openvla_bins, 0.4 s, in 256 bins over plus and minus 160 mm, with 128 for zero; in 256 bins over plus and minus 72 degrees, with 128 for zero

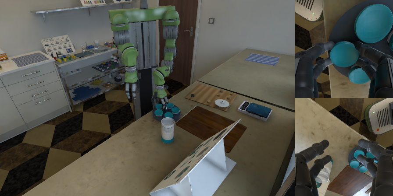R -83 -26 1023, 5 84 54, 16 -54 83, 57, tips 18 -37 146, 18 36 147, -18 36 147, -18 -36 147. L 89 59 1240, 4 85 53, 72 34 -60, 36, tips 20 26 145, 18 -26 145, -18 -29 145, -18 30 145. Base. Camera 759, -5 -84 -54

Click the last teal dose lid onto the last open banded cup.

128 129 127 128 128 128 115 128 128 128 128 128 128 128 128 128 128 128 128 127 114 117 128 128 128 42 128 128 128 128 128 128 128 128 128 128 128 128 128 128 128
